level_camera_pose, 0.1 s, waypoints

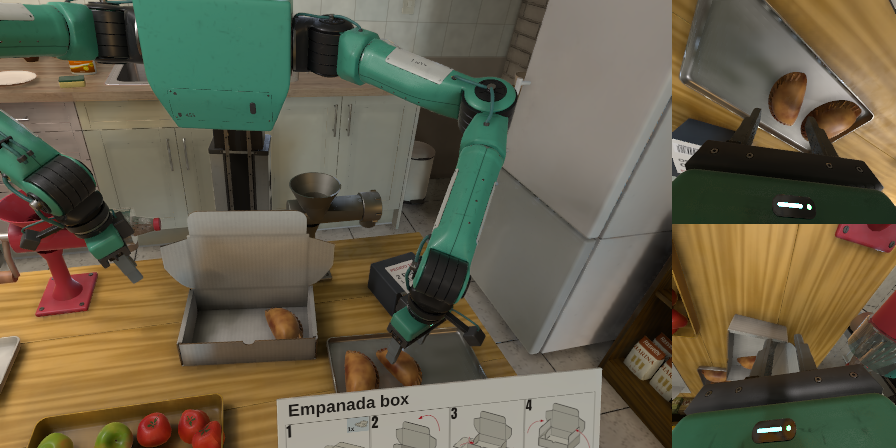R -345 553 610, 24 95 18, -59 0 81, 30. L 178 653 542, -9 99 14, -78 1 -62, 66. Base. Camera 717, 4 57 82, 100 -7 0
R414638403524595518441500581030 L544663385491599514422501438066 B500500500

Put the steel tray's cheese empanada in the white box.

R414638403524595518441500580030 L544666387482595525421501438066
